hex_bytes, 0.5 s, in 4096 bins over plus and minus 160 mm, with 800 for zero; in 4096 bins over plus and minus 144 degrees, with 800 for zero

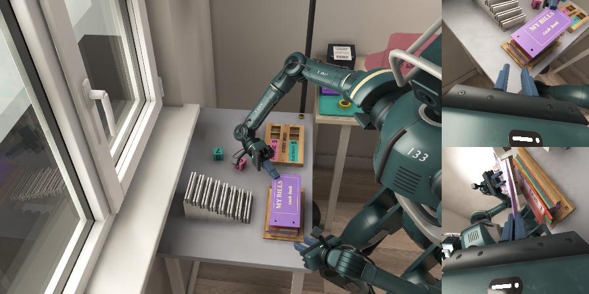R 131 1080 1020, 47 18 -87, 3 97 22, 2. L 186 1091 755, -43 57 70, 85 0 52, 25. Base. Camera 1161, -3 68 74, 100 5 0

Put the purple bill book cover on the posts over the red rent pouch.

80489782780580C7FEFFF800800800800800800C5B800800800
